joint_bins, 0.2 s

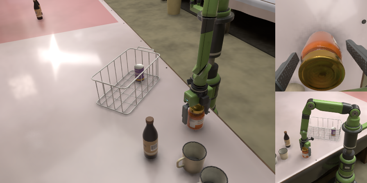R joints -49 77 92 -4 13 128, 266 305 53, 0 -1 -100, -99 -15 0, 104. Camera 705 900 723, -24 -77 -59, -94 34 -6

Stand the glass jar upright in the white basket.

128 129 128 128 128 128 255
